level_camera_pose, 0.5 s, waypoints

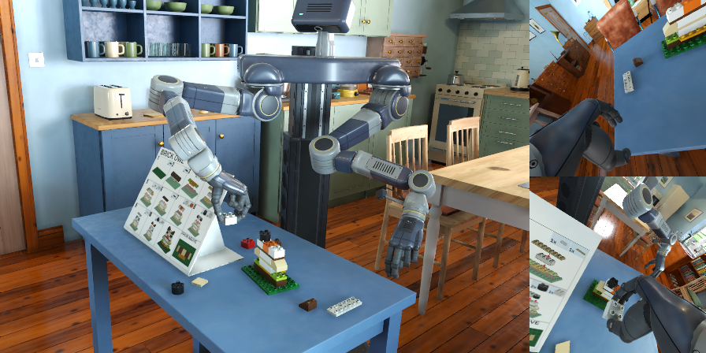R -78 454 1172, 0 100 0, 91 0 42, 25, tips 15 26 124, 24 66 126, 7 67 125, -10 42 56, -22 42 51. L 369 585 1164, 1 100 0, 53 0 85, 47, tips 15 -16 124, 24 -77 125, 6 -77 125, -10 -40 66, -21 -39 60. Base. Camera 641, 1 28 96, 100 -3 0
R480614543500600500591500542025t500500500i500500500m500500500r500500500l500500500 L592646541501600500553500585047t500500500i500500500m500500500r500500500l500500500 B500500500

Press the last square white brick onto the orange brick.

R506618547500600500589500546011t504533487i497481493m499484493
